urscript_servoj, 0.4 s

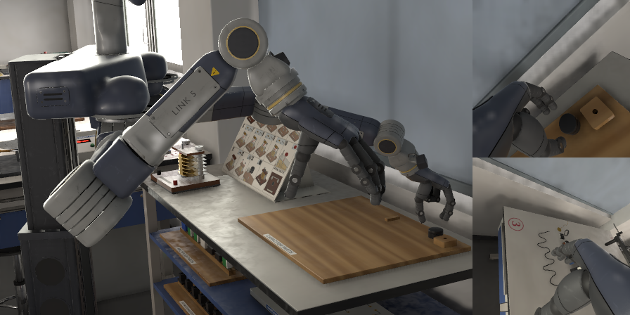R joints 91 90 -48 93 82 -96 14, 401 -491 359, 0 0 -100, 97 -26 0, 96, tips 15 -12 123, 21 106 124, 4 106 125, -13 107 122, -28 104 102. L joints 16 84 -108 33 76 -45 45, 750 232 62, 0 1 -100, -96 -27 0, 45, tips 15 -17 124, 24 -76 125, 6 -77 125, -10 -40 66, -22 -39 60. Torso joints 619. Base. Camera 266 -1450 651, 0 97 -24, 100 -2 -5
servoj([1.5802, 1.5757, -0.8340, 1.6243, 1.4269, -1.6826, 0.2412]) # right
rq_move(0) # right
set_thumb([0.015, -0.012, 0.123]) # right
set_index([0.021, 0.106, 0.124]) # right
set_middle([0.004, 0.106, 0.125]) # right
set_ring([-0.013, 0.107, 0.122]) # right
set_little([-0.028, 0.104, 0.102]) # right
servoj([0.2853, 1.4613, -1.8877, 0.5673, 1.3246, -0.7892, 0.7775]) # left
rq_move(136) # left
set_thumb([0.015, -0.017, 0.124]) # left
set_index([0.024, -0.076, 0.125]) # left
set_middle([0.006, -0.077, 0.125]) # left
set_ring([-0.010, -0.040, 0.066]) # left
set_little([-0.022, -0.039, 0.060]) # left
set_torso([0.619])
set_base([0.000, 0.000, 0.0000])

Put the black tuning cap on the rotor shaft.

servoj([0.2395, 1.4260, -1.8710, 0.4969, 1.3331, -0.7760, 0.7533]) # left
rq_move(135) # left
set_thumb([0.015, -0.016, 0.124]) # left
set_index([0.023, -0.077, 0.125]) # left
set_ring([-0.010, -0.041, 0.066]) # left
set_little([-0.021, -0.039, 0.060]) # left
